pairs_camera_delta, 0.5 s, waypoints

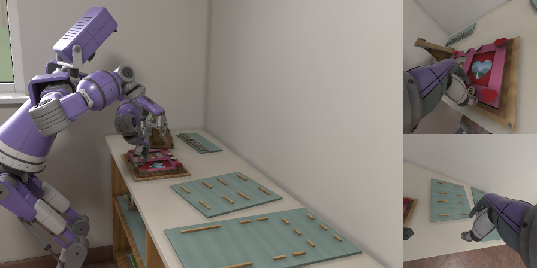R -169 -4 1412, -4 96 29, 99 7 -10, 27, tips 15 18 125, 15 76 126, 6 43 74, -10 40 66. L -258 123 1701, -12 94 31, -44 23 -87, 23, tips 15 -21 125, 15 -74 126, 7 -44 72, -10 -40 64. Base. Camera 661, 4 -96 -29

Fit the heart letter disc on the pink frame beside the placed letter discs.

R: position x=+0 y=+0 z=+0 grip=+1 thumb thumb_x=+0 thumb_y=+0 thumb_z=+0 index index_x=+0 index_y=+0 index_z=+0 middle middle_x=-1 middle_y=+0 middle_z=+0 | L: position x=+1 y=-23 z=-7 grip=-2 thumb thumb_x=+0 thumb_y=-1 thumb_z=-1 index index_x=+0 index_y=+1 index_z=+0 middle middle_x=+0 middle_y=+0 middle_z=+2 ring ring_x=+0 ring_y=+0 ring_z=+1 | base forward=+0 left=+0 turn_left=+0.0
